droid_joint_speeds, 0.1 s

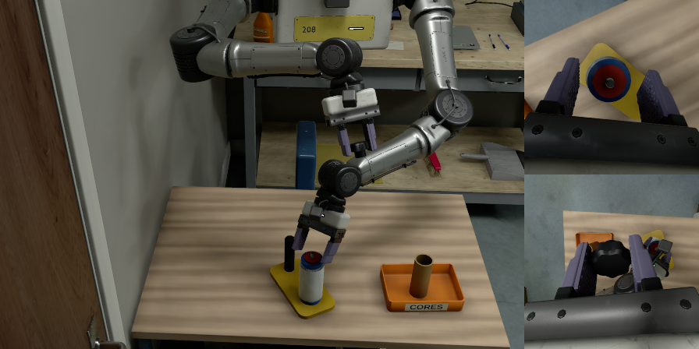R joints 88 21 -78 86 -115 77 -120, 652 -27 1320, 50 19 -84, 13 -98 -15, 38. L joints 57 5 -80 69 -140 53 31, 609 -98 1018, 45 -35 -82, -62 -79 0, 65. Torso joints 550. Base. Camera 1683 -249 2004, -81 3 -58, 4 100 -1

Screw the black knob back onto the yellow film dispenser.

[-0.20, 0.08, -0.16, -0.07, 0.27, 0.02, -0.58, 0.67, -0.10, 0.32, 0.00, 0.77, -0.31, 0.05, 0.25, 0.31, -0.001, 0.000, 0.000, 0.00]
